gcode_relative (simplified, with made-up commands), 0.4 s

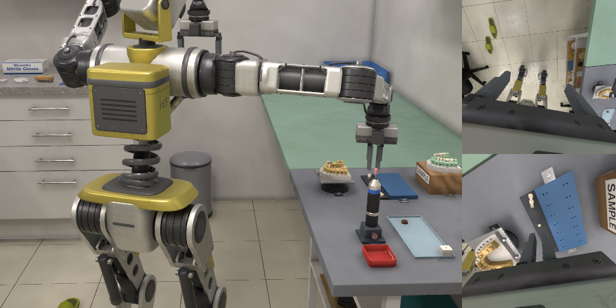R 318 -563 66, 0 1 -100, 15 -99 -1, 12. L 404 -3 334, 0 0 -100, 0 -100 0, 110. Base. Camera -1240 -626 612, 90 29 -32, 30 -95 0

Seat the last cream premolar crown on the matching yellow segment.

T1 G91 G1 X1.2 Y-6.2 Z-23.7 A-0.2 B-0.1 C6.1 S12.2
